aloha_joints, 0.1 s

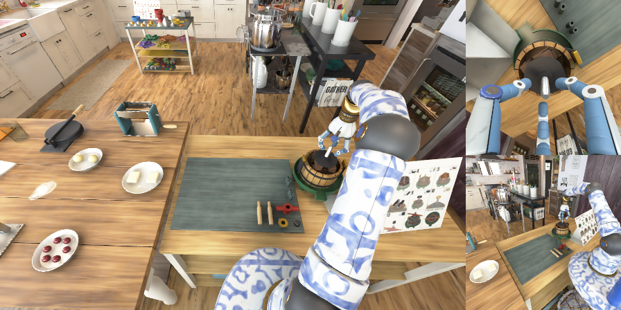R joints 29 45 10 64 -8 71 -41, 593 -237 222, 0 0 -100, 93 37 0, 46, tips 0 -31 146, 27 15 146, -27 15 146. Torso joints 572. Base. Camera 20 152 795, 68 1 -74, 2 -100 0
[0.514, 0.793, 0.180, 1.113, -0.136, 1.243, -0.718, 0.33, 0.000, -0.031, 0.146, 0.027, 0.015, 0.146, -0.027, 0.015, 0.146, 0.572, 0.000, 0.000, 0.000]

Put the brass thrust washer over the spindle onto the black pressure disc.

[0.500, 0.740, 0.166, 1.080, -0.120, 1.334, -0.651, 0.32, 0.000, -0.030, 0.147, 0.028, 0.016, 0.146, -0.027, 0.015, 0.146, 0.572, 0.000, 0.000, 0.000]
